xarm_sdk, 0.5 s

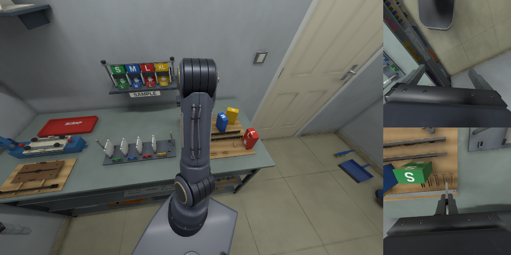R 312 -606 194, 11 -17 -98, 83 56 0, 5. L 409 175 302, 0 0 -100, 0 100 0, 110. Base. Head -63 49. Camera 7 -71 737, 29 -59 -75, -89 -45 0
right.set_servo_cartesian([311.8, -605.8, 194.0, -179.7, 11.9, 123.8])
right.set_gripper_position(40)
left.set_servo_cartesian([409.4, 174.8, 301.9, 179.9, -0.1, -180.0])
left.set_gripper_position(850)
base.move(0.0, 0.0, 0.0)
head.move(-63.4, 48.9)

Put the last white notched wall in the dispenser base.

right.set_servo_cartesian([349.9, -500.4, 238.6, -179.8, 13.4, 124.0])
right.set_gripper_position(0)
left.set_servo_cartesian([409.2, 175.1, 301.9, 180.0, -0.1, -180.0])
head.move(-63.2, 48.9)
